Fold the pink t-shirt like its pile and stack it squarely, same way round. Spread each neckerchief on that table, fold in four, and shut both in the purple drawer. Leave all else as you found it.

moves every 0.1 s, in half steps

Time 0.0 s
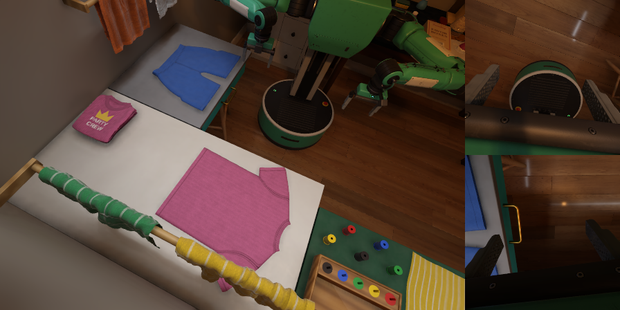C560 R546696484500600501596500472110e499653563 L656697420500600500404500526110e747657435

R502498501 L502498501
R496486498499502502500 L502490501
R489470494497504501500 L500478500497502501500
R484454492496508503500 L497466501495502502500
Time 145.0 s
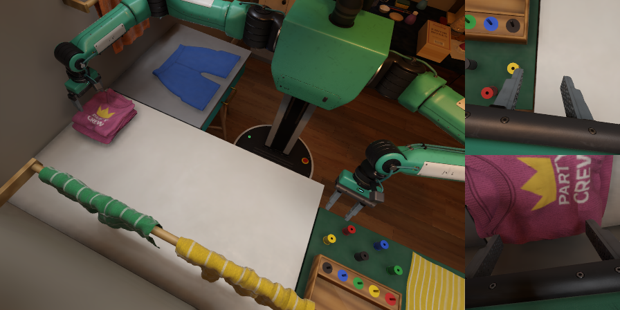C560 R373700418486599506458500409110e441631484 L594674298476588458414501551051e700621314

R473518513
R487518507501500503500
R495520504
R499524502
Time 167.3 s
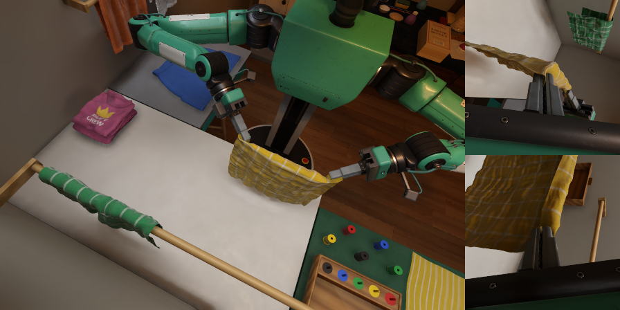C560 R522642339547548426525412459002e437640447 L577641313413548488452412494002e715633325

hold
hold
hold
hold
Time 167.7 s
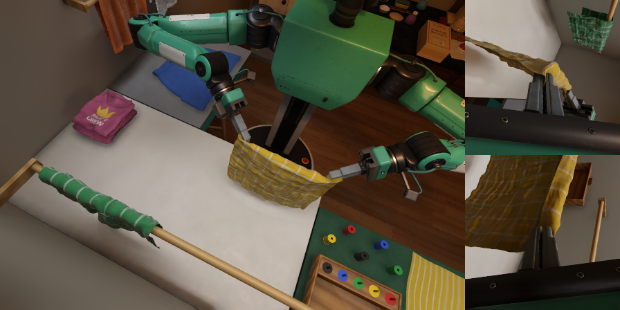C560 R522642339547548426525412459002e437640447 L577641313413548488452412494002e715633325

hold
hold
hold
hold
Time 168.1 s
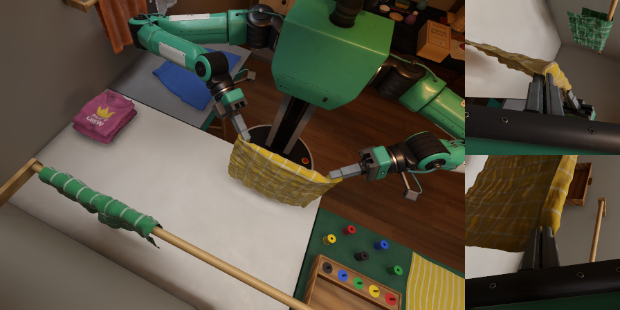C560 R522642339547548426525412459002e437640447 L577641313413548488452412494002e715633325

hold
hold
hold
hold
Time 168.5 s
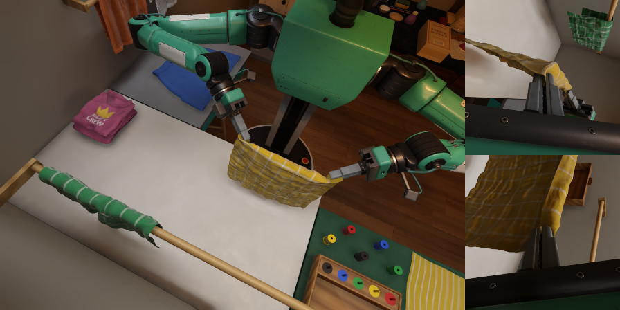C560 R522642339547548426525412459002e437640447 L577641313413548488452412494002e715633325

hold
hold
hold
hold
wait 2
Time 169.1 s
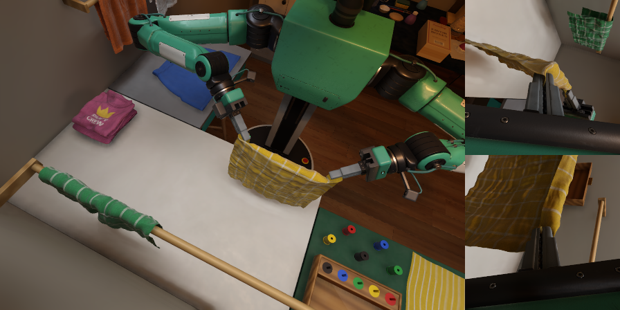C560 R522642339547548426525412459002e437640447 L577641313413548488452412494002e715633325

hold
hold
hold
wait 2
R497498496 L498500495
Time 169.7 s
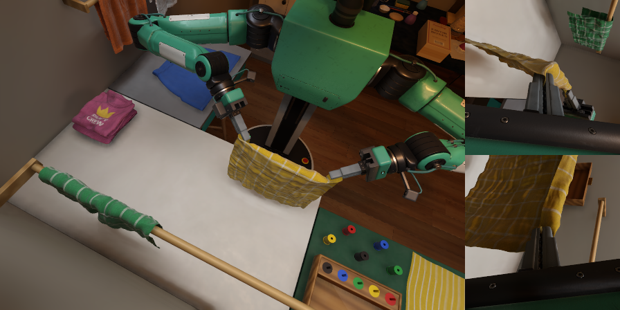C560 R522642339547548426525412459002e437640447 L577641313413548488452412494002e715633325

R493498487 L493500487
R489500478 L488500480
R484500471 L484498471
R479498464 L480498465501500498500
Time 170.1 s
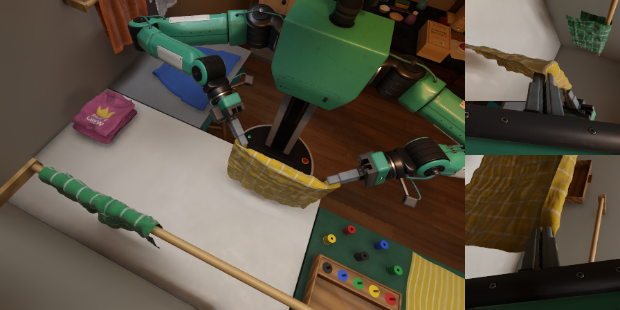C560 R519643334547548426525412459002e437641444 L575641308413548488452412494002e713634323

R476498460502500501500 L477500458
R474500452 L472500451
R470498446e504498466 L470500446e460500474
R469498443502502501500 L469498443501500498500e458496473
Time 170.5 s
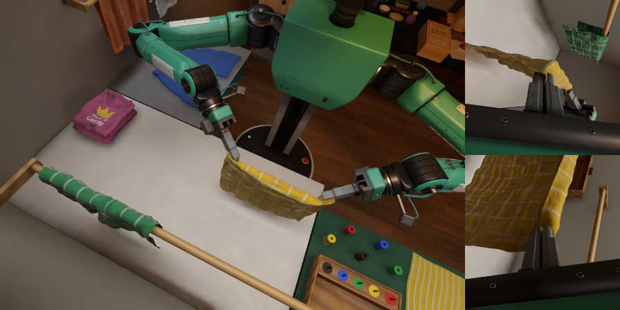C560 R513643323547549426526413458002e438641438 L569642297414549488451413493002e705635317

R468498442 L468498442
R466500441 L467500439
R465500438501500503500 L467500439499498497500
R465498438 L467498439
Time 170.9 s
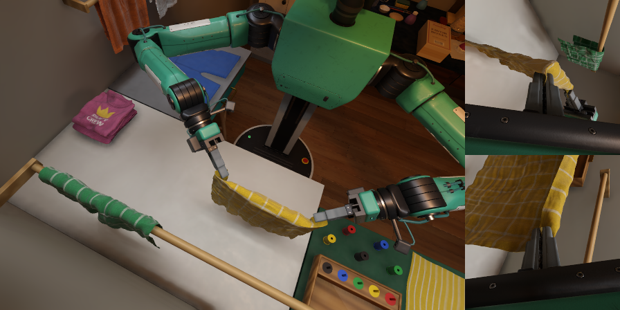C560 R507643311546550427526413457002e440641429 L562642285414550489450413493002e696636312

R466498441 L467498439
R469498443 L469500443e449500477
R472498446502500501500 L469498447501498498500
R472496451 L474496452
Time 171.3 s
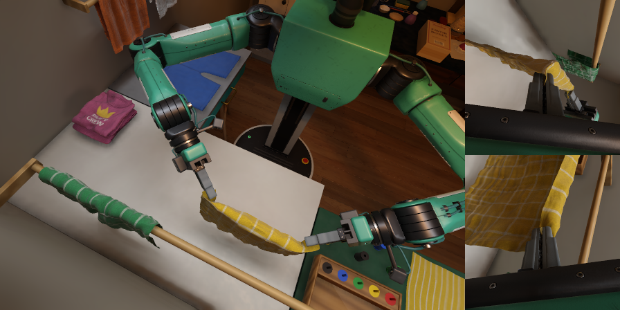C560 R499644296546551428527414457002e443643419 L554642270415551489449414492002e686636307

R474494455 L476496456
R479498464 L480500462498500499500
R483498468 L483498468
R487498477 L487498477
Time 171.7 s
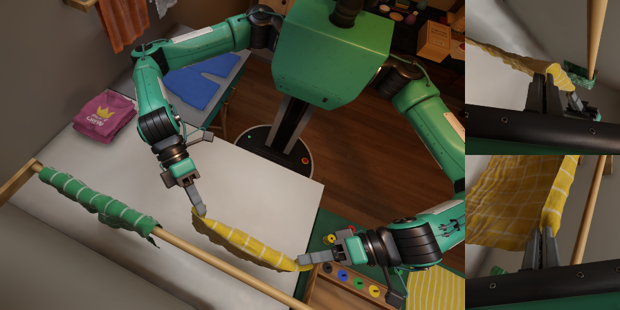C560 R493643287546552428527414456002e446643413 L549642261415552488449415493002e678637304

R493498487502502501500 L491498486
R496498495 L497498494
hold
hold
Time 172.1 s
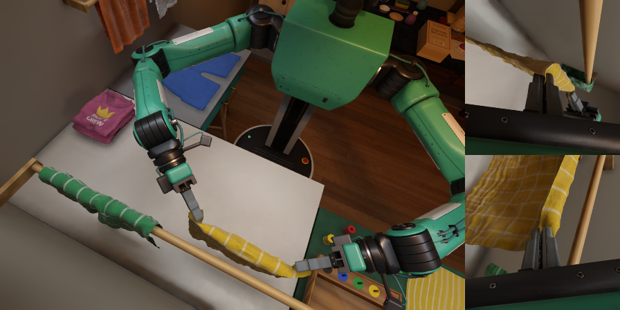C560 R492643285545552428527415455002e446642411 L548642259415552488449414493002e676637304

R505510512 L507508513
R509524521499498502500 L511522522
R513528527 L514528525e520508506
R513528527e493514521 L514528528501500498500
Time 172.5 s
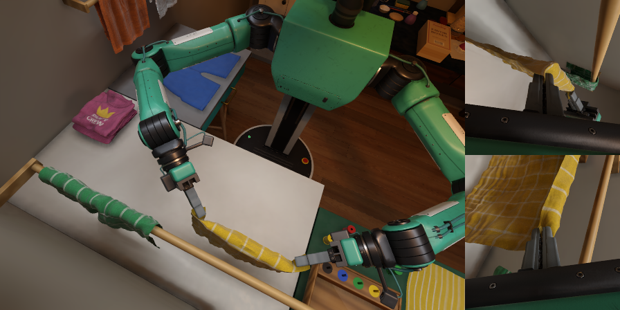C560 R494648288545552428529415456002e445645414 L549647262415552488449414493002e679638305

R515530531e491508525 L516528534
R515530535 L518530534
R520532540 L520532540501502498500
R519532544502500501500 L520532543
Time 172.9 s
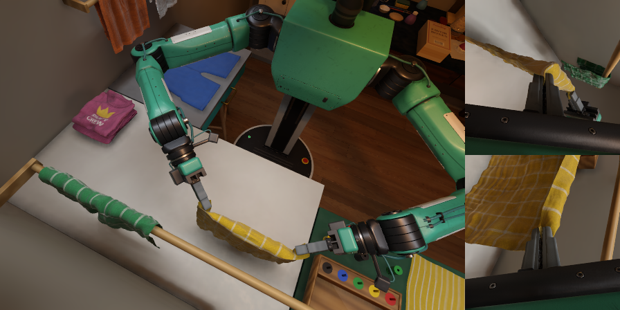C560 R497655295545552428528415456002e443647421 L553653269416553489448415493002e685640307

R523534551504500502500 L523534551502500496500
R525534552504500502500 L525534554500500496500
R525538554504500502500 L527534555500500496500
R526538557505498503500 L527538555500500496500
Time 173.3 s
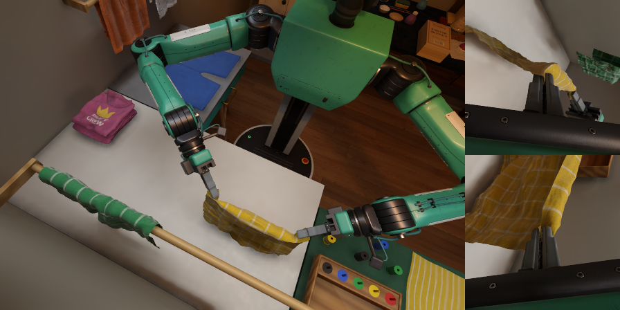C560 R502662305545554429529416454002e441649429 L557660279417555489446416493002e692642310

R526540557505498503500 L527542555501500494500
R525542554505500503500 L527542555501500494500
R525546554505500503500 L527546555501500494500e522506514
R527550555505500503500 L526550557501500494500e522506514
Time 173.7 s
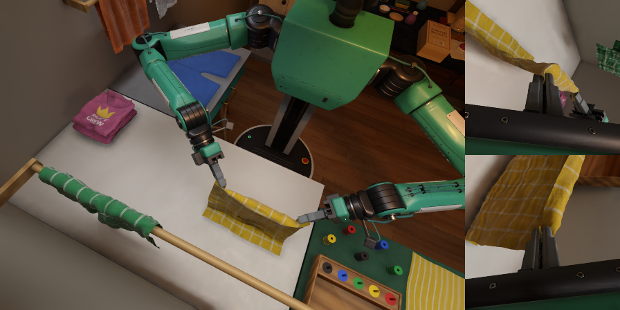C560 R508673318544558431532419451002e439651437 L564671292420559489442419492002e699643314

R527552555505500503500 L526550557501500494500e522508514
R525554554507500504500 L527552555501502494500
R524554553507500504500 L526552553502502492500
R523552551507500504500 L525554552502500492500
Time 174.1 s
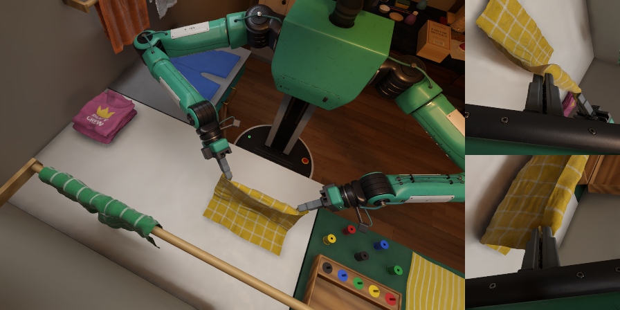C560 R513684330542562434534422448002e439653444 L569683304423563490438422492002e704646318

R524552549507500504500 L524550549499500493500
R522552548506500506500 L522550548499500493500
R521552545506500506500 L521552545502500492500
R520552543507500504500e501512514 L521554545502500492500
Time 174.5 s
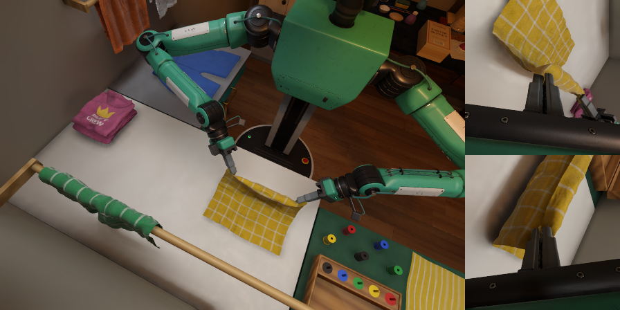C560 R518696340540567437536426444002e440657448 L574695314426567490434426491002e707650320

R519552542507500504500e502512513 L520552543502500492500
R519548542505500503500e504516514 L520548540502500492500
R518546539505500503500e505518512 L518544539501500494500
R517542536505500503500 L517540536501500494500
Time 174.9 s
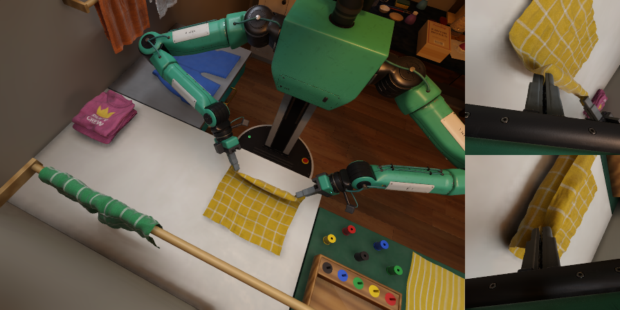C560 R522707349538570440538429441002e440660451 L578706323430571491430429490002e708655323

R516538534505500503500 L518538534501500494500
R514534533 L516534534500500496500
R515530531503500504500 L515530531499500497500
R515528531503500504500 L514528530500500496500
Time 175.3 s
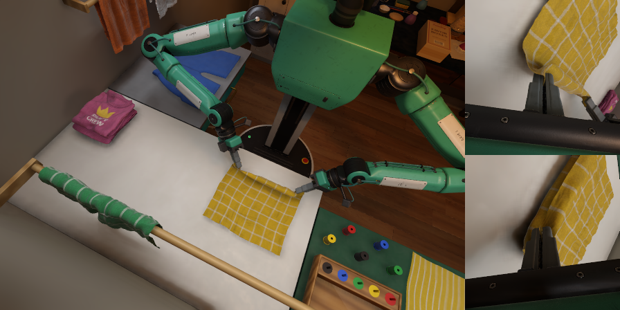C560 R525714355537572442539431439002e442664454 L581713329432573491428431490002e709659325

R513526527504500502500 L513526527e503508504
R510524524 L512522524
R510522524502500501500 L512520524499500497500
R509516521 L511518522
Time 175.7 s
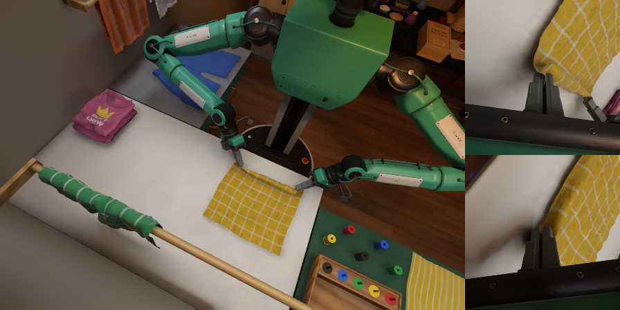C560 R528721361536574443540433438002e443666456 L584719335434574491426433490002e710661327

R506508514 L507510513
hold
hold
hold
hold
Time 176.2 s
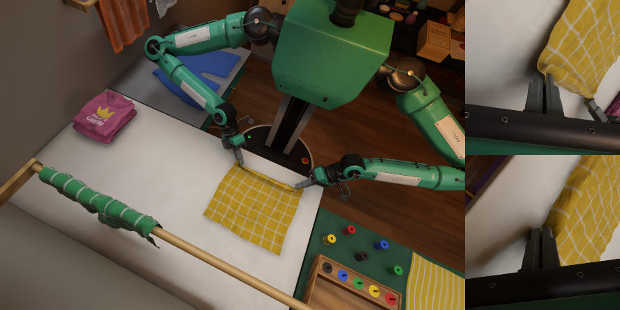C560 R529722362536574443540433438002e443667457 L584721336434575491426433490002e710662327

R503498504500500500516 L503496504500500500516
R502496505 L502496505
R502494508 L503494506
R502494510 L507494508
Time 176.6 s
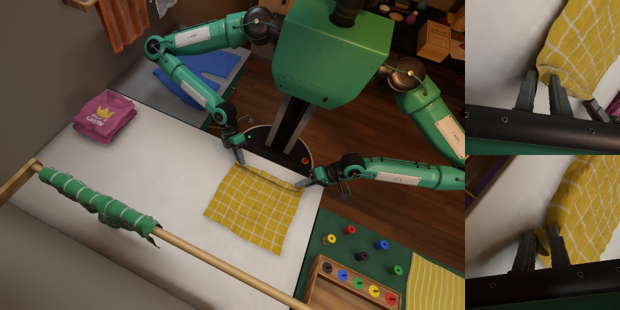C560 R529722363536574443540433438018e443667458 L585720337434575491426434490018e711662327

R496494516 L516492508
R490492524 L525492509
R484492530 L533492506
R481492531 L536492505
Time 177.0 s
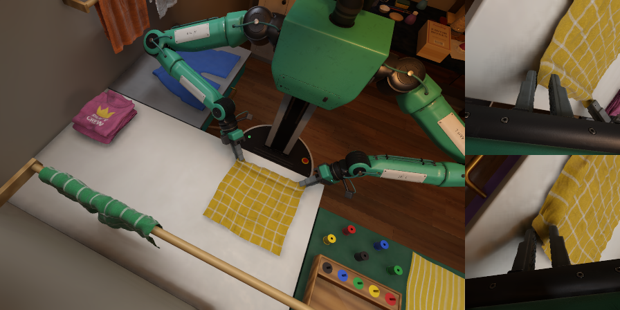C560 R527720368536574443540433438018e442663463 L590719338434575491426434490018e715659330

R484488526502500501500 L530488503
R489484517504500502500 L522486501502500496500
R490480510506500506500 L516480500502500492500
R490474510511500508500 L512474499500500487500
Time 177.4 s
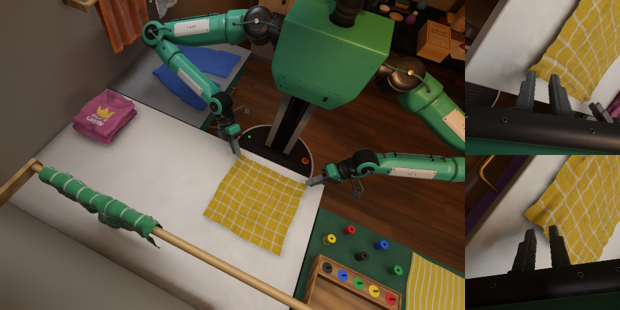C560 R524718371535576445541435436018e441658467 L595716339436576492425435489018e720654333

R493468510517500511500 L509468500501500480500
R494466506520502513500 L507464499503500477500
R496464503522502514500 L507462499504500475500
R498464504521500511500e493490444 L504464500503502477500e466484466
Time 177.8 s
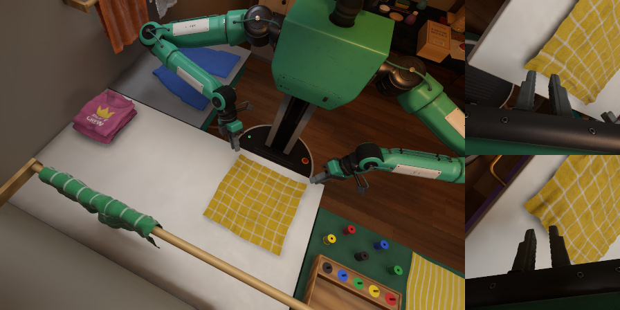C560 R522710373527586457546449427018e440656459 L597708338450586493415449488018e715651328

R500478504512500507500 L504478502501502485500e475488475
Le488494489
R501498503
hold
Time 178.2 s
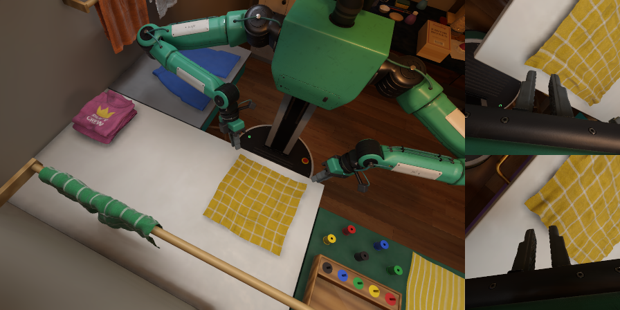C560 R522707373524589462547455424018e439655455 L597706338455589495411455488018e712649324

R503500499502500501512 L499500502500498500512
R506506497507504504500 L495506502501496494500
R510512494514510508500 L490512502502492483500
R512516490520516509500 L486518501505488478500
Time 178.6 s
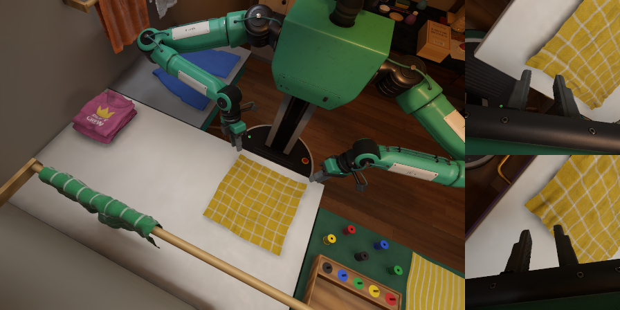C560 R523708373522591465547459422030e440658449 L596707338459591494410458486030e707651321

R515520490524518510500 L483520502504488475500
R516522491526518511500 L482522504505488473500
R517520489526518511500 L483522507506486472500
R519520490526518511500 L484520505506486472500
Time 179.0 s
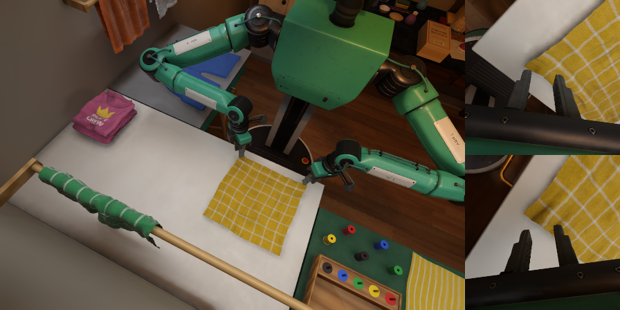C560 R526713370509598482537480409030e444664431 L592712339480598496406480474030e690656312

R516520491526518511500 L484520505505488473500
R514516491522516510500 L486518504505488478500
R513514493519512508500 L489514503503490481500
R508508498511506506500 L494506503501494489500
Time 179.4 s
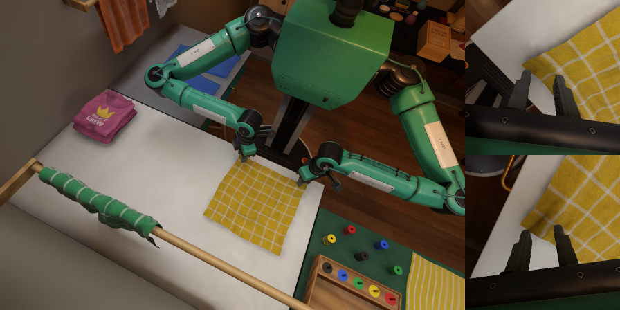C560 R529717367501600499526499404030e451668417 L589716339498600499406498465030e676659308

hold
L501498503500500500500
hold
L500502500
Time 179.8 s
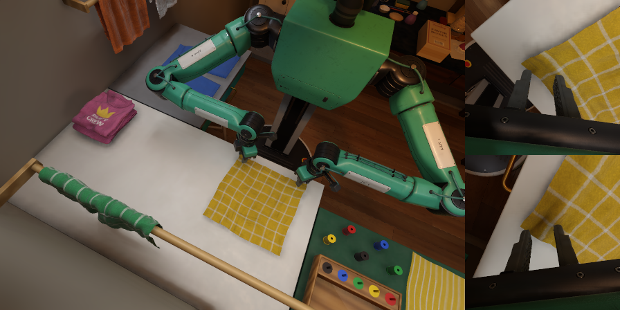C560 R530718367499600500526500403030e451668416 L588716339500600499407499464030e675659308

R501508503 L500508500
R501516503498502499500 L502516501
R501520503 L502520501503500499500
R501522503 L502522501e499504502
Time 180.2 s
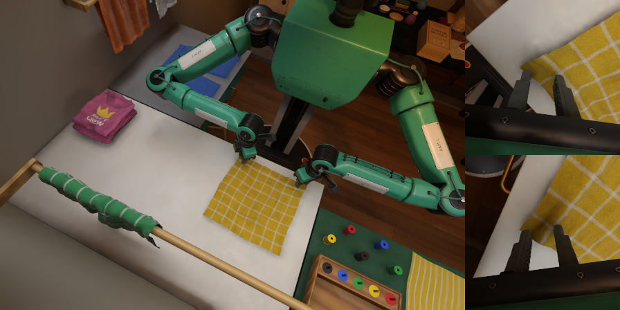C560 R530721367500600500525500403030e451669417 L588720339500600500407500464030e675661308

R501522503 L500522500
R501518503 L499518502
R501510503 L501510503
hold
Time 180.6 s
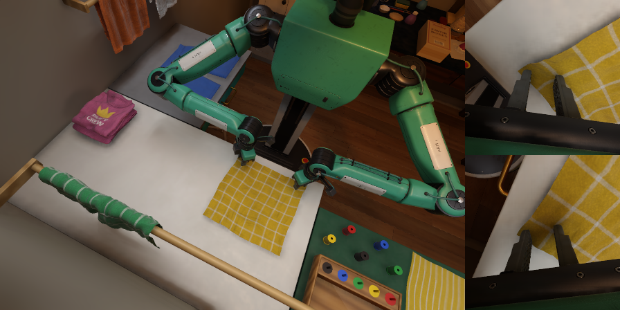C560 R530725368500600500525500403030e452671418 L588724339500600500407500464030e675662309

hold
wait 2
R502502501 L500502500
R502504501 L500504500
R501504503 L501504503
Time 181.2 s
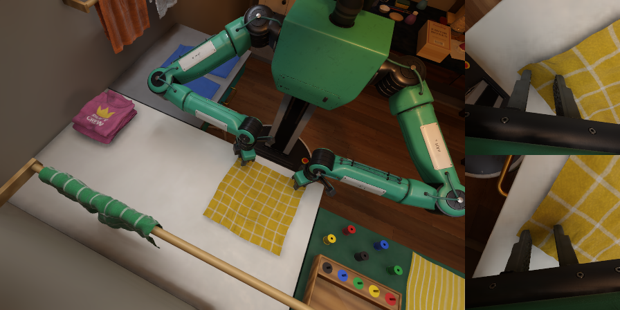C560 R530725368500600500525500403030e452671418 L588724339500600500407500464030e675662309

R499504502 L501504503
hold
hold
hold
R500504500500500500496 L499504502500500500496
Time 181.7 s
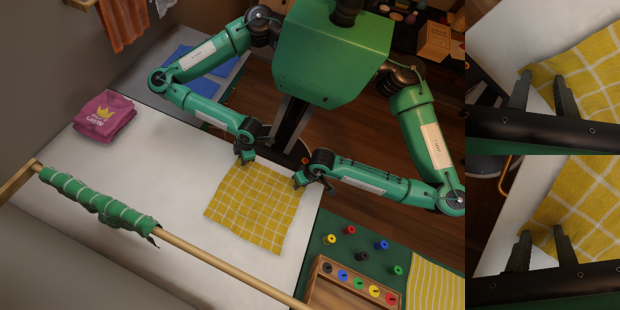C560 R530725368500600500525500403029e452671418 L588724339500600500407500464030e675662309

R502504496 L496504500
R503504495498500499496 L494504499500500500496
hold
hold
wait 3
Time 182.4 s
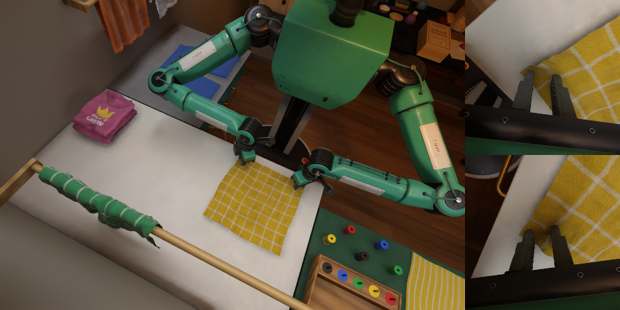C560 R530725367500600500525500403023e452671417 L587724339500600500407500464023e674662308

R502504496500500500496 L500504500500500500496
R501502494 L496504500
R501502494498500499496 L494504499502500501496
hold
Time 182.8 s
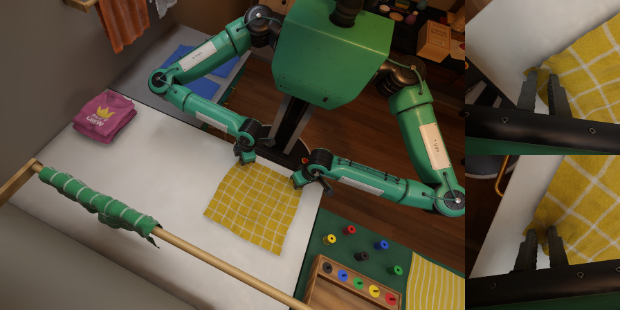C560 R530725366500600500525500403015e452671417 L587724338500600500406500465015e673662308

R501502498500500500497 L500504500500500500497
hold
hold
hold
hold
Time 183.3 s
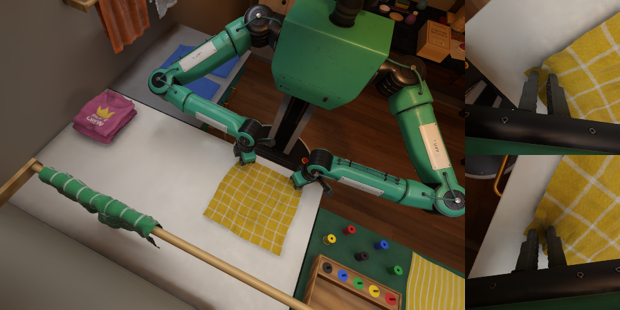C560 R530725366500600500525500403012e453671417 L586724338500600500406500465013e673662308

R501504498497500501497 L498504499500500500497
R503504495 L495504497
R504504493500500500497 L494504499500500500497
hold
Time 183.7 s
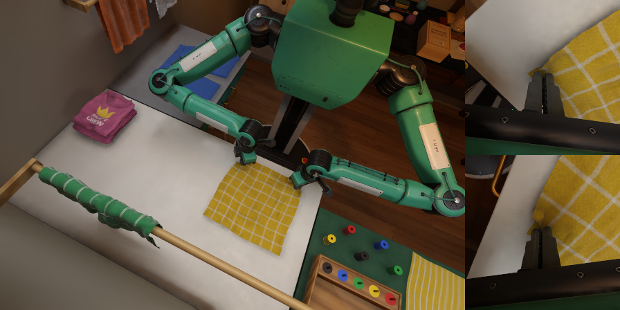C560 R530725365500600500525500403002e453672416 L586724338500600500406500465003e672663308

R501502498498500499497 L500504500500500500497
hold
hold
R501504503500500500506 L502490501
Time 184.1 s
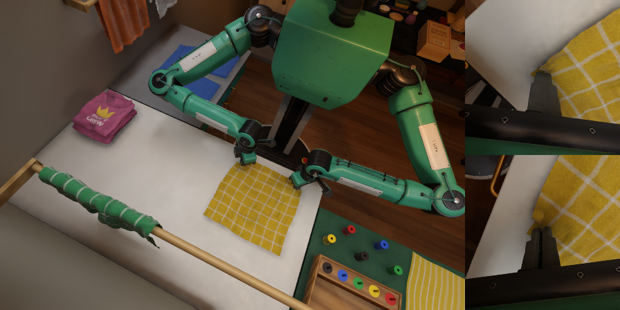C560 R530725365501600500525499403002e453672416 L585724338500600500406500465000e672663308

L502482501
L499486502
hold
hold
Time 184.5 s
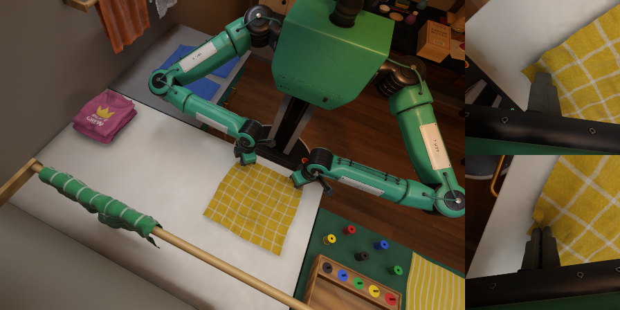C560 R530725365501600500525499403002e453672416 L585722338500600500406500465000e672662308

hold
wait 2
L509486505500500500540
L514476508
L509480505
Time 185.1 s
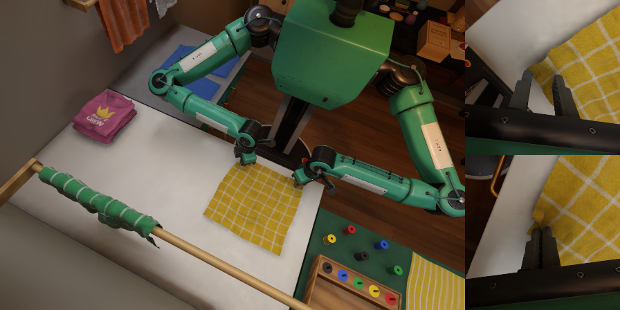C560 R530725365501600500525499403002e453672416 L587719339500600500406500465038e674660308

L504492502
hold
hold
hold
L491508491497498501500
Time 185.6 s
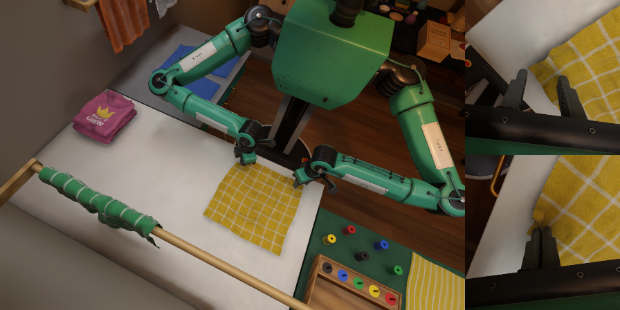C560 R530725365501600500525499403002e453672416 L587719338500600500406500465040e674660308

L483518484
L488524489
L495524497
L499514502
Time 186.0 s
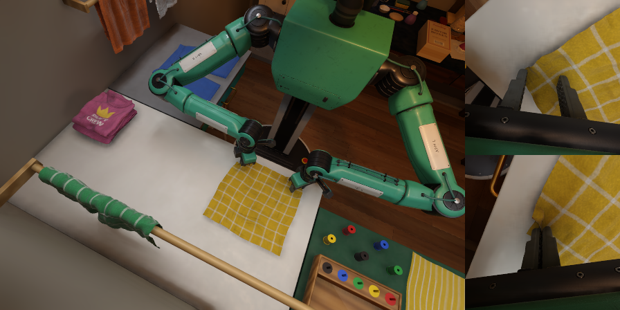C560 R530725365501600500525499403002e453672416 L585724336500600500407500464040e672662308

hold
L502498501
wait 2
L499500502
L499502502
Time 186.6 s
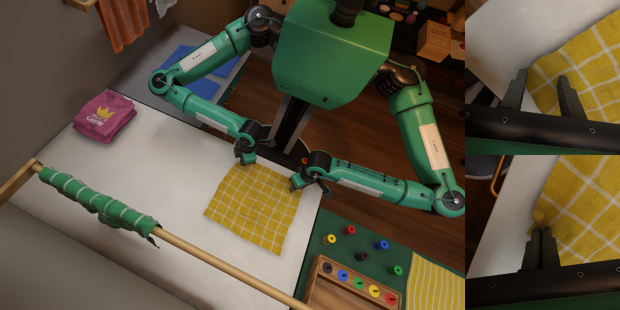C560 R530725365501600500525499403002e453672416 L585724336500600499407500464040e673663308

L502504501
L502504501
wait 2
L500504500500500500496
L497504501
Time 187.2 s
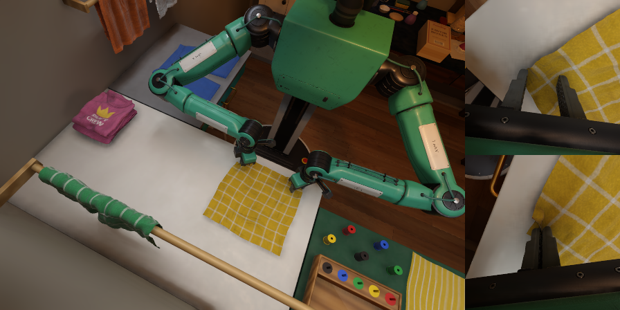C560 R530725365501600499525499403002e453672416 L585724336500600500407500464037e672663308

L496504500500500500496
L496504500
L498504499500500500497
hold
